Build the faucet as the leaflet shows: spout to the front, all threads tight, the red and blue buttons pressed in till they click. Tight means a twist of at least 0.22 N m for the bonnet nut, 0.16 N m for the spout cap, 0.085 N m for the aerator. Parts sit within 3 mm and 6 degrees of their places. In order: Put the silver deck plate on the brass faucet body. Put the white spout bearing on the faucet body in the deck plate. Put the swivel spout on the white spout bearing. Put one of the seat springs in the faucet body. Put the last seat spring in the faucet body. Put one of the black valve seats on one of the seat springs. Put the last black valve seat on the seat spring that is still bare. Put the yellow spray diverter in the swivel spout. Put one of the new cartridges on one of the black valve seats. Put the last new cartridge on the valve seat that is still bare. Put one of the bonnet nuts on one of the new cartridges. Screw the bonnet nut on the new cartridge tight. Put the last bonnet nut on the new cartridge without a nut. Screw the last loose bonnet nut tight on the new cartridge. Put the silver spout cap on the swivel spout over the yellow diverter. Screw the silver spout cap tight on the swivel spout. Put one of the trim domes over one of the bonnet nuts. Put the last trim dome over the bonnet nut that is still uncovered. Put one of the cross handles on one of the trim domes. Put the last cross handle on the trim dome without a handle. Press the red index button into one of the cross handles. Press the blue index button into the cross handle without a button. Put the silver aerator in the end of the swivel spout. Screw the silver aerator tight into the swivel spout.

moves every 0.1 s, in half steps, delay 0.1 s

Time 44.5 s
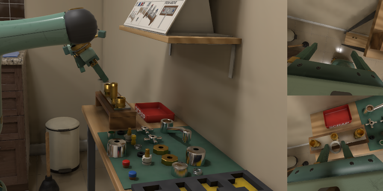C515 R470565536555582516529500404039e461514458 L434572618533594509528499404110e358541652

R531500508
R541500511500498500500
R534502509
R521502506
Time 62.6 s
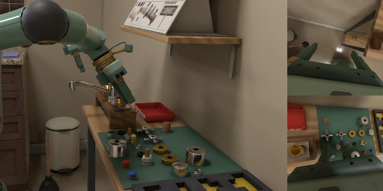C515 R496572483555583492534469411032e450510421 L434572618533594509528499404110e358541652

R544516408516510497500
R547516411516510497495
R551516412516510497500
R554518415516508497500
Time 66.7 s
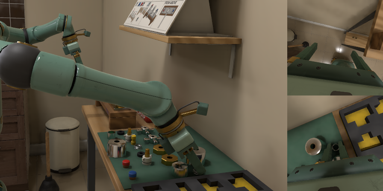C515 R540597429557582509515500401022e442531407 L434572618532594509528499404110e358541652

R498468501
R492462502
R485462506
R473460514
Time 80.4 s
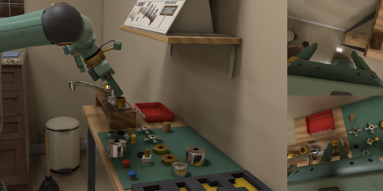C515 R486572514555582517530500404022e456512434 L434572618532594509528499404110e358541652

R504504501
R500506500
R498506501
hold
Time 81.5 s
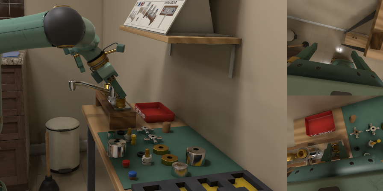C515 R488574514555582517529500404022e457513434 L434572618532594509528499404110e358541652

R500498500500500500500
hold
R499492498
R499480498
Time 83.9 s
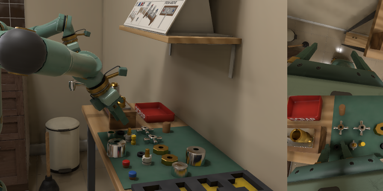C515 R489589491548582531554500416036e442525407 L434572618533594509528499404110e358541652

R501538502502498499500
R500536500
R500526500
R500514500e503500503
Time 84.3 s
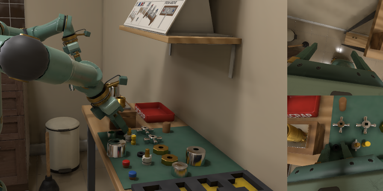C515 R489596491548582532555501416036e443528408 L434572618532594509528499404110e358541652

hold
R499502498
hold
hold
R499498498
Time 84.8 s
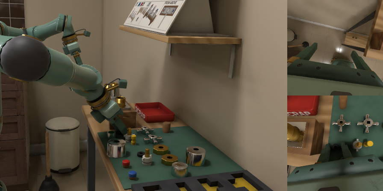C515 R489598491548582532555500416035e443528409 L434572618533594509528499404110e358541652

R499492498
hold
hold
hold
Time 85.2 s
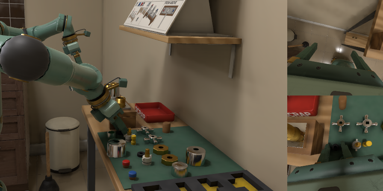C515 R489597491548582532555501416036e443528408 L434572617533594509528499404110e358541652

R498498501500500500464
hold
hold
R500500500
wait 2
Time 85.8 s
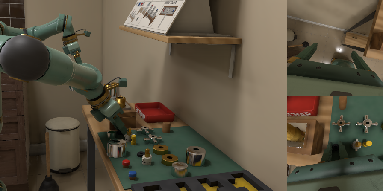C515 R489597491548582532555501416022e443528408 L434572618533594509528499404110e358541652

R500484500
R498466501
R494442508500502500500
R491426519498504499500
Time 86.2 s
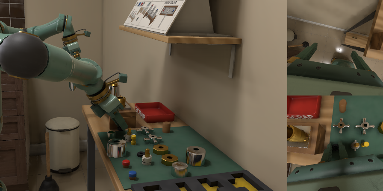C515 R489592491548582532554501416022e443527408 L434572617532594509528499404110e358541652

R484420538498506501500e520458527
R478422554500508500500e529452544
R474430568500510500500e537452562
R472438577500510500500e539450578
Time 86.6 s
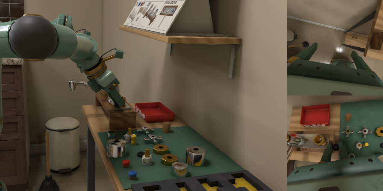C515 R485575501550582529550500413022e446518413 L434572618532594509528499404110e358541652

R470452584500510500500
R469462588500510500500
R468470591500510500500
R467476593500512500500
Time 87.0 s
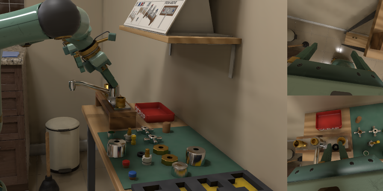C515 R479565520552582524542500409022e455508432 L434572618532594509528499404110e358541651

R465488596500512500500
R467498595500510500500
R467510593500508500500
R468518591502508499500
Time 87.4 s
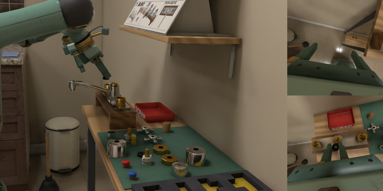C515 R472563541554582519534499406022e458504458 L434572618532594509528499404110e358541651

R472526581502506499500e489508597
R476532567502504499500e488512579
R484528546e491518555
R491520526500502500500e494516535
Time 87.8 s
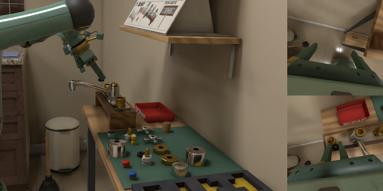C515 R466569558555582517530500405022e456506480 L434572618532594509528499404110e358541652

R495512512
R497504505
hold
hold
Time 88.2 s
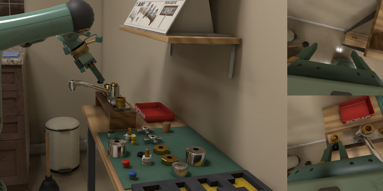C515 R465572560555582516529500404022e455508485 L434572618532594509528499404110e358541652

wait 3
R516500504
R529502508
R534502509
R531500508502500499500
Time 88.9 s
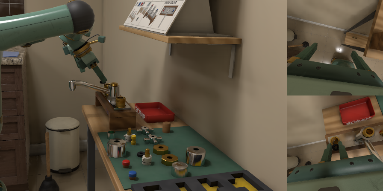C515 R468572561555582516529499404022e455509485 L434572618533594509528499404110e358541652

R520502505
R507504502
R500506500
R498506499
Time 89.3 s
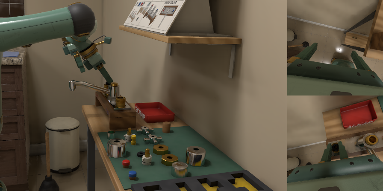C515 R473573563555582517529500404022e456511485 L434572618533594509528499404110e358541652

R498504499
hold
hold
hold
R500498500500500500515
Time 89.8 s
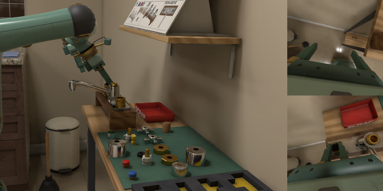C515 R473574563555582517529500404022e456511485 L434572618533594509528499404110e358541652

R500498500500500500510
hold
hold
R498492499
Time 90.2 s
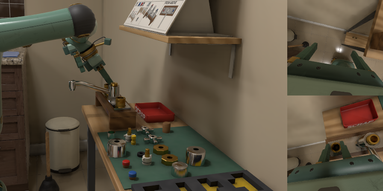C515 R473574563555582517529500404032e456511485 L434572618533594509528499404110e358541652

R499478498
R501468489500498500500
R502466472500496500500
R508466450500490500500
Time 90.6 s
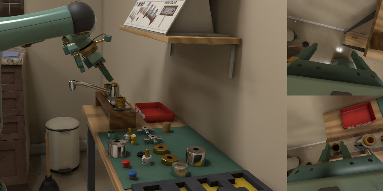C515 R473570562555582517530500404032e456509483 L434572618533594509528499404110e358541652

R517468424500486500500
R521472408500482500500
R521482402500478500500
R523492402500478500500
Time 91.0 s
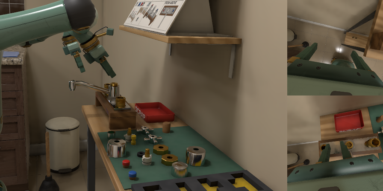C515 R476563547553582523539500408032e459505464 L434572618533594509528499404110e358541652

R525500401498476501500
R525508401498474501500
R526512403500472500500
R526518403500472500500
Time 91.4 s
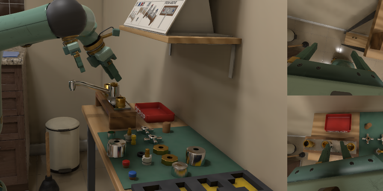C515 R482563525548582532556500417032e456510435 L434572618533594509528499404110e358541652

R526524405500472500500e447528397
R529528406500470500503e442528409
R529530408498470501500
R528534409498472501500
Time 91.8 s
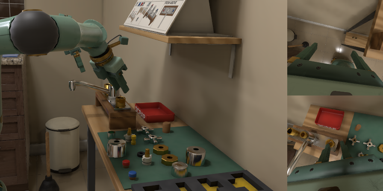C515 R488568504539582542573500432035e445517412 L434572618533594509528499404110e358541652

R528536411500472500500
R528538411500472500500
R528540411500474500500
R528538411500476500500
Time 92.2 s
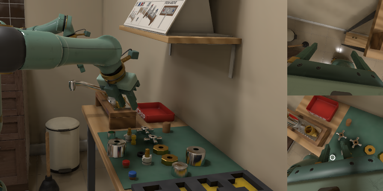C515 R495576483529582550586500449035e434523400 L434572618533594509528499404110e358541651

R528538409499478498500
R525536414499480498500
R523530422500484500500
R519522438498488501500
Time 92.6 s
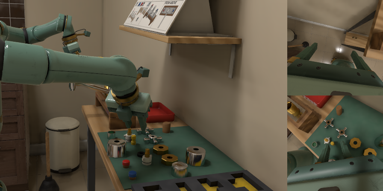C515 R501585463521582554593500464035e429527396 L434572617533594509528499404110e358541651

R512514457498492499500
R505508476499496498500
R503504489
R501500496
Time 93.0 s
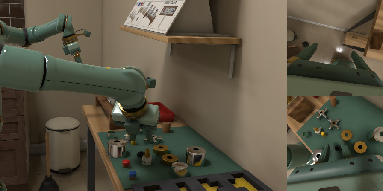C515 R504589454517582555595500470035e429529396 L434572618533594509528499404110e358541651

hold
hold
hold
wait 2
R500514500
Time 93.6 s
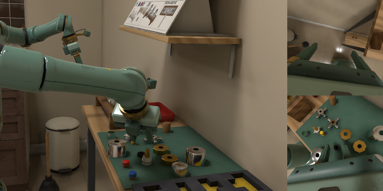C515 R504589453517582555595500470035e429529396 L434572618533594509528499404110e358541651

R500530500501498502500
R500538500
R500536500
R500526500
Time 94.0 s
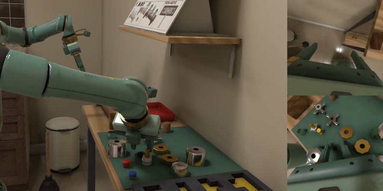C515 R504596453516582555596501471035e431530397 L434572617532594509528499404110e358541651

R500514500
R500506500
hold
R500504500498500501500
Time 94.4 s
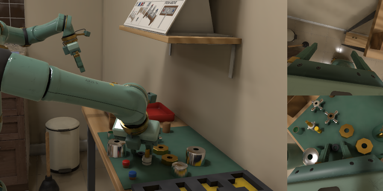C515 R504598453516582555596500471035e431531397 L434572618533594509528499404110e358541651

hold
hold
R498498501
R498494501
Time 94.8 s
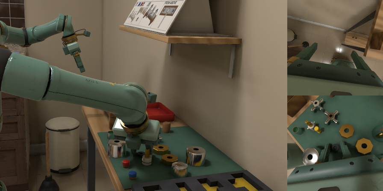C515 R504598453516582555596500471035e432531397 L434572618533594509528499404110e358541651

R500492500
hold
hold
R499500498500500500465
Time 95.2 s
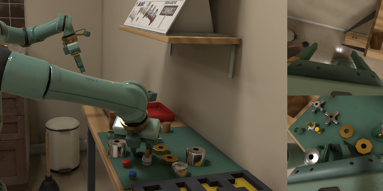C515 R504597453516582555596500471035e431531397 L434572618533594509528499404110e358541651

hold
hold
hold
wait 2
R498484501
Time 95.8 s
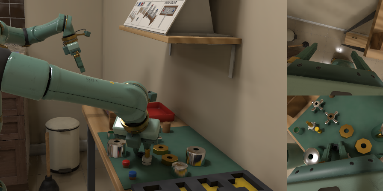C515 R504597452516582555596500471022e431531397 L434572618533594509528499404110e358541651

R497468503
R493462512500504500500
R489462528500510500500
R481464549500520500500
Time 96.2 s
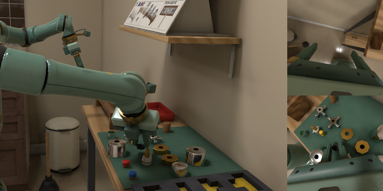C515 R503591455518582554595500469022e430529396 L434572617533594509528499404110e358541651

R472466569500528500500
R469468580500536500500e499484498
R466470585502542499500e513482509
R464468585502546499500
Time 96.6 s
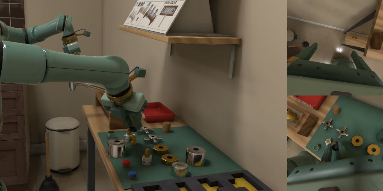C515 R498584470530582548585500447022e429527395 L434572617532594509528499404110e358541652

R464466583501548502500
R464464583500550500500
R466464583502550499500
R466466583502546499500
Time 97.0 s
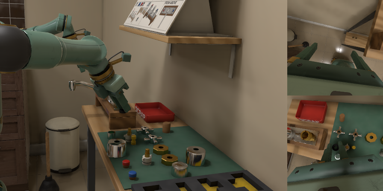C515 R490576489546582535561500420022e437523402 L434572617533594509528499404110e358541652

R463470580500542500500
R465480573500534500500
R470490563500524500500
R477500544500516500500e530480566
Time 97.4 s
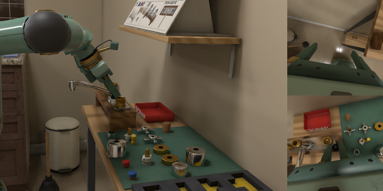C515 R482571506554582521536500407022e451516421 L434572618532594509528499404110e358541652

R486504529500510500500
R492502515
R495502506
R498500501
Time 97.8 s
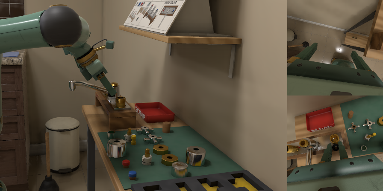C515 R479571512555582517529500404022e456513432 L434572618532594509528499404110e358541652

hold
hold
R500500500500502500500
hold
hold
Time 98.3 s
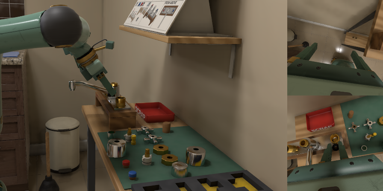C515 R479572512555582517529500404022e456513432 L434572618533594509528499404110e358541652

hold
R514500504
R529502508
R534502511
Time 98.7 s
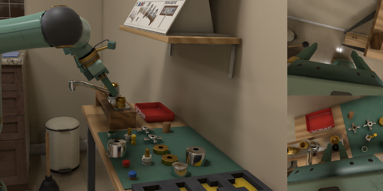C515 R482572513555582516529500404022e456513433 L434572618533594509528499404110e358541652

R532502509500498500500
R520504505
R506506500
R500506500
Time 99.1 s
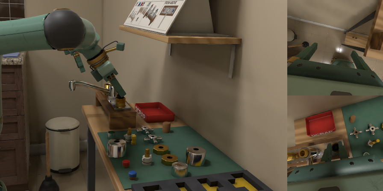C515 R488573514555582517529500404022e457515434 L434572618533594509528499404110e358541652

R498506501
hold
hold
hold
R499498498500500500514
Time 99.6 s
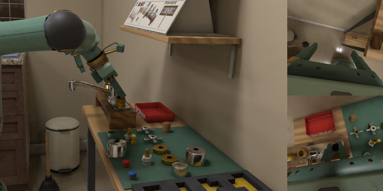C515 R487574514555582517529500404022e457516434 L434572618533594509528499404110e358541652

R499498498500500500510
hold
hold
R500492500
